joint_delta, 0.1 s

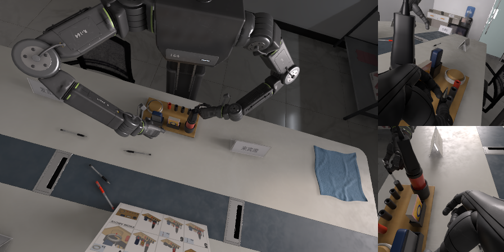R joints 91 46 -133 115 -64 33 172, 298 -119 171, -64 -2 -77, 39 86 -34, 40, tips 13 2 100, 13 73 98, 5 36 63, -8 34 56, -18 33 50. L joints -17 54 -40 120 95 -46 -26, 147 84 126, -66 -47 -59, -58 82 -1, 3, tips 14 -27 91, 16 -49 91, 5 -37 57, -8 -35 50, -18 -34 46. Torso joints 829. Base. Camera 623 -45 935, -40 10 -91, -7 99 14

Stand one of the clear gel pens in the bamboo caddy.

R488517506499503478492486t501511491i501490494m500500500r500500500l501499501 L500516512510517496500504t500502500i500498500m500500500r500500500l500500500 B500500500
